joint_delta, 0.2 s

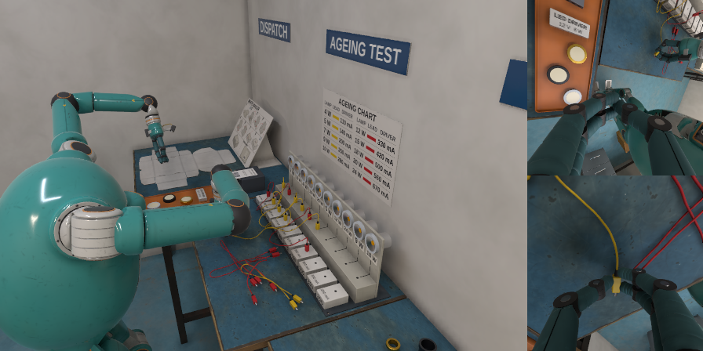R joints 89 23 -72 83 79 -86 -149, 450 49 44, -3 3 -100, -69 -72 0, 6, tips 0 -10 144, 12 12 146, -12 13 146. L joints 70 113 -63 104 -40 77 -87, 360 395 230, -2 -51 -86, -3 -86 51, 0, tips 0 5 144, 12 -3 146, -12 -3 146. Torso joints 461. Base. Camera 36 -984 824, 44 78 -45, 86 -51 -3

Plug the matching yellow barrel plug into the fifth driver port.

R500524523525507474669494t500509496i500493498m500491497 L500500500500499500500501t500499500i500500499m500500499 B500500500
